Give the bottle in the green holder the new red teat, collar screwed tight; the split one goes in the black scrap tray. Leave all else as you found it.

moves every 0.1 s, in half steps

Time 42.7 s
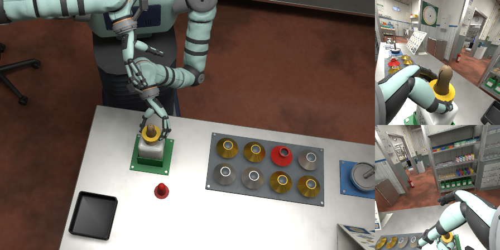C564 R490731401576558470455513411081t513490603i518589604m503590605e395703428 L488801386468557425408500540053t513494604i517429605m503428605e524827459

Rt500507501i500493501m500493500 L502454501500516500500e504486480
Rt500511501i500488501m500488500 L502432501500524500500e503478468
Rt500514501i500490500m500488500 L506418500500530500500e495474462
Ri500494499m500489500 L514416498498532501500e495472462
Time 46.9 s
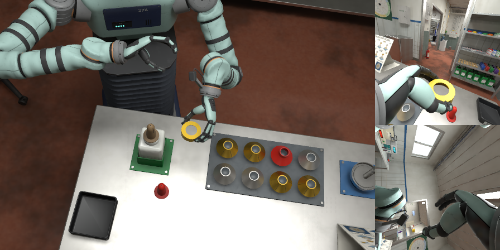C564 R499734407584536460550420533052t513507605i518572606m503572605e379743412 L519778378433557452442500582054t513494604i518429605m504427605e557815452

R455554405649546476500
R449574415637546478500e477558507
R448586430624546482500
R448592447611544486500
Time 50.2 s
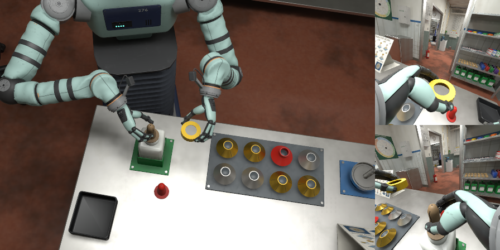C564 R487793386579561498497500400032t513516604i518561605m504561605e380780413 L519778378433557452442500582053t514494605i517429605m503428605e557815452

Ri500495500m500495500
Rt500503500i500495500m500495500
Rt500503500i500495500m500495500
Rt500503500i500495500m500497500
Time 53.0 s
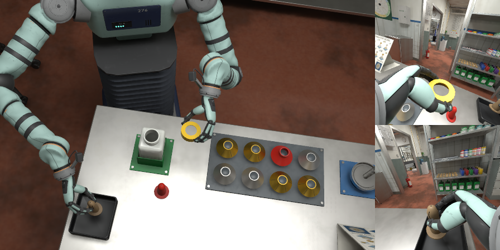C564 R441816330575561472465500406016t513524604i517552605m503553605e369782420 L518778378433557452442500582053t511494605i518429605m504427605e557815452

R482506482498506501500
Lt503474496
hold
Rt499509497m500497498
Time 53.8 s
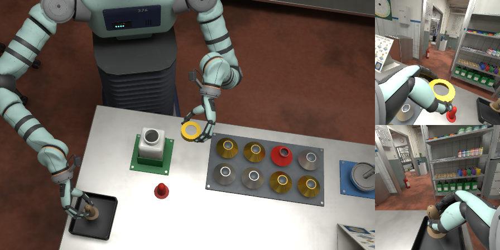C564 R440817328574561470463500407016t512524604i517551605m503553605e369783420 L518778378433557452442500582053t512494605i518429605m504427605e557815452

R503496503
hold
Rt501508498
hold
R501508502
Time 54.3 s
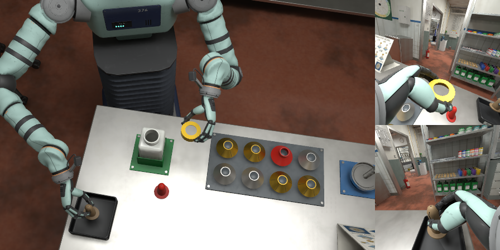C564 R440817328574560470463500407016t512524604i517551605m503553605e370783420 L518778378433557452442500582053t512494605i518429605m504427605e557815452

R501530502
R501544502
R501546502 Lt503474496
R499540504
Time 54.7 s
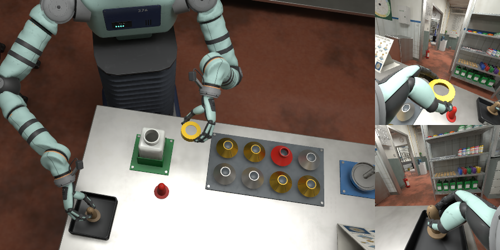C564 R440825328574560470463500407016t513524604i517551605m503553605e372788421 L518778378433557452442500582053t512494605i518429605m504427605e557815452

R501526504500500500500
R501516502
R501510502
R501506502
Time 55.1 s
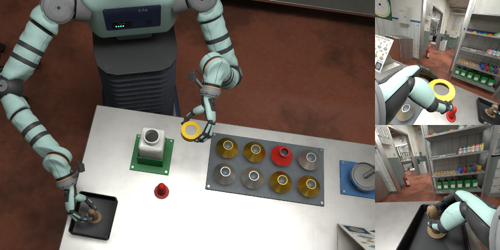C564 R440831328574560471463500407016t513524604i517551605m503553605e373792422 L518778378433557452442500582053t513494605i518429605m504428605e557815452

hold
hold
hold
Rt501504499i500497499m500498499
R501496504500498500500t500501500i500499500m500499500
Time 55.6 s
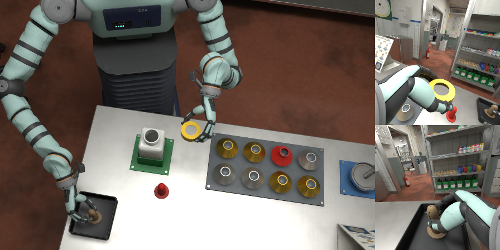C564 R440832328574560470463500407016t513524604i517552605m503553605e373792422 L518778378433557452442500582053t513494605i518429605m504428605e557815452

Rt500499500i500501500m500501500
R501496502500500500500t500499500i500502500m500502500
Rt500498500i500503500m500503500
R499494502t500498500i500503500m500503500
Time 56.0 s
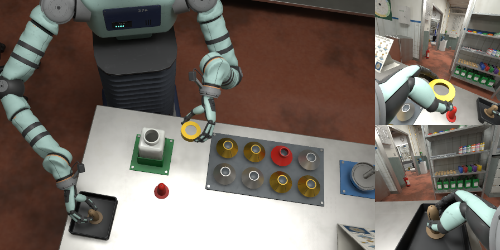C564 R440832328574560471464500407021t513521604i517554605m503555605e373792421 L518778378433557452442500582053t513494605i518429605m504428605e557815452

R490482507t500492500i500510500m500509500e491484498
R481468512t500486500i500515500m500514500e478474502
R477450520500498500500i500514500m500513500e466460506
R480436523500492500500t500492500
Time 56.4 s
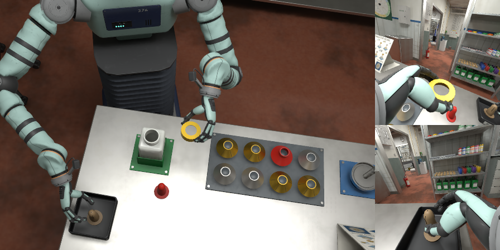C564 R437827329574561471464500407042t512512604i517566605m503566605e368786423 L518778378433557452442500582053t513494605i518429605m504428605e557815452

R511440522500480500500i500504500
R546454520500470500500
R566466518500466500500
R570472517502466499500
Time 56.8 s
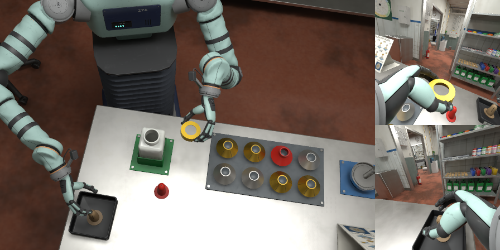C564 R444816335579560486483500401052t512506604i517572605m503571605e367773419 L518778378433557452442500582053t513494605i518429605m504428605e557815452

R569476515502466499500e543442462
R569482513498468501500e542492473
R572490516498468501500e540544482
R572500518500466500500e546568486
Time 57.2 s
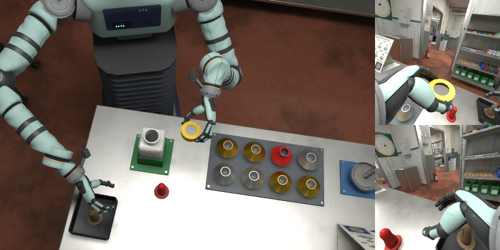C564 R460812338579561506508500400053t512506604i517572605m503571605e376770413 L519778378433557452442500582053t513494605i518429605m504428605e557815452

R572508516500464500500e558566485
R571514514500466500500
R569520515500468500500
R567520515499470498500
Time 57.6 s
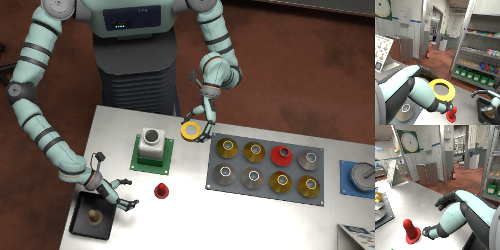C564 R473816341576561525531500405053t512506604i517572605m503571605e390782410 L518778378433557452442500582053t513494605i518429605m504428605e557815452

R555516515499474498500
R539510511500482500500
R521504506498492501500
R505498503498498501500
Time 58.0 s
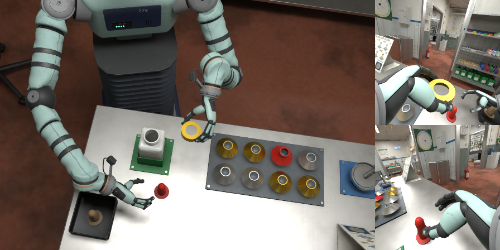C564 R484819344571560538547500412053t512506604i517572605m503571605e402786408 L519778378433557452442500582053t513494605i518429605m504428605e557815452

hold
hold
hold
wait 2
R497496505
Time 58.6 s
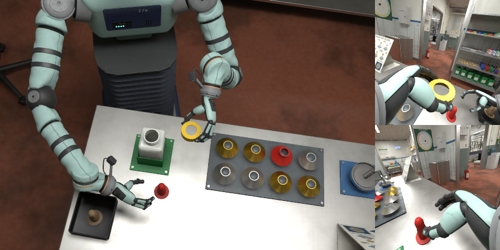C564 R484819343570560538547500412053t512506604i517572605m503571605e402786408 L519778378433557452442500582053t513494605i518429605m504428605e557815452

hold
R499496502
hold
hold
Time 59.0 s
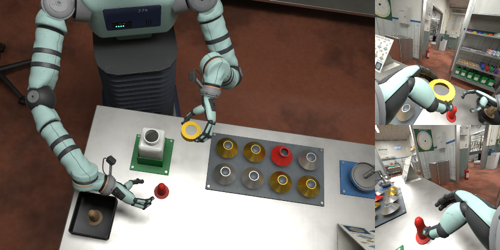C564 R484819344570560538547500412053t512506604i517572605m503571605e401786408 L519778378433557452442500582053t513494605i518429605m504428605e557815452

R511510509t500502500m500499500
R526524517t500507500i500497500
R536536523t500504500i500498500m500498500
R540542523i500499500m500499500
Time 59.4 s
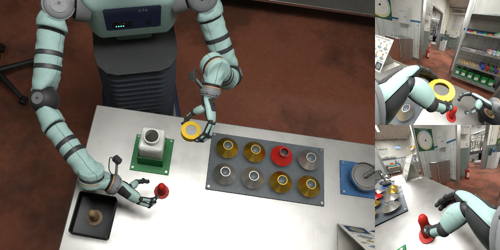C564 R489825346570560538547500412047t512511604i517570605m503571605e404789409 L519778378433557452442500582053t513494605i518429605m504428605e557815452

R535536521t500506500i500496500m500497500
R525526515t500501500i500499500m501500500
R519518513t500505500i500497500m500498500
R511512509t500497500i501500500
